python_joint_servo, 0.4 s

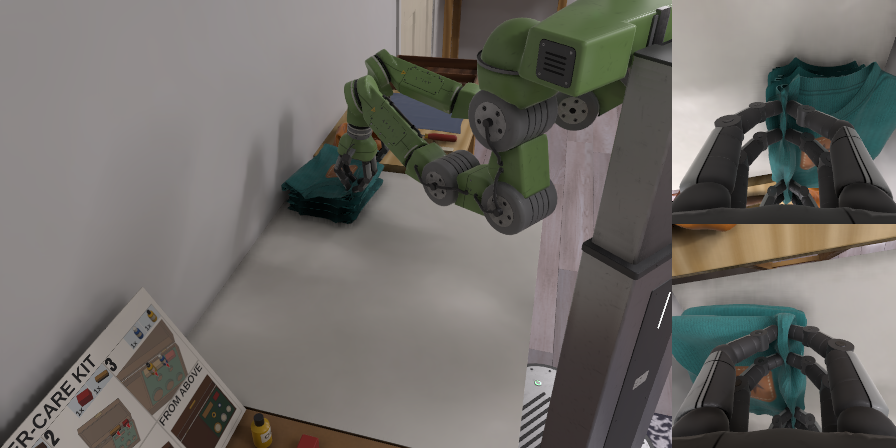R joints -27 47 20 37 141 121 -46, 634 98 95, 8 9 -99, -85 -52 -11, 4, tips 18 -11 145, 18 8 144, -18 8 144, -18 -7 144. L joints 2 -13 82 44 47 -133 -101, 544 221 97, 14 3 -99, 84 53 14, 0, tips 19 8 145, 18 -8 145, -18 -8 144, -18 8 144. Torso joints 643. Base. Camera -579 984 916, 70 -43 -57, -56 -83 -5
right.servo_j([-0.473, 0.824, 0.358, 0.643, 2.457, 2.119, -0.799])
right.gripper.move(0.004)
right.move_thumb(0.018, -0.011, 0.145)
right.move_index(0.018, 0.008, 0.144)
right.move_middle(-0.018, 0.008, 0.144)
right.move_ring(-0.018, -0.007, 0.144)
left.servo_j([0.033, -0.229, 1.436, 0.770, 0.822, -2.321, -1.770])
left.gripper.move(0.000)
left.move_thumb(0.019, 0.008, 0.145)
left.move_index(0.018, -0.008, 0.145)
left.move_middle(-0.018, -0.008, 0.144)
left.move_ring(-0.018, 0.008, 0.144)
torso.move(0.643)
base.move(0.000, 0.000, 0.000)

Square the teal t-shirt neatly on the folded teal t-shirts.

right.servo_j([-0.470, 0.840, 0.353, 0.631, 2.462, 2.124, -0.803])
right.gripper.move(0.000)
right.move_thumb(0.018, 0.019, 0.126)
right.move_index(0.018, -0.032, 0.114)
right.move_middle(-0.018, -0.030, 0.115)
right.move_ring(-0.018, 0.031, 0.115)
left.servo_j([0.036, -0.213, 1.458, 0.748, 0.842, -2.348, -1.756])
left.move_thumb(0.018, -0.021, 0.125)
left.move_index(0.018, 0.033, 0.114)
left.move_middle(-0.018, 0.032, 0.114)
left.move_ring(-0.018, -0.032, 0.113)
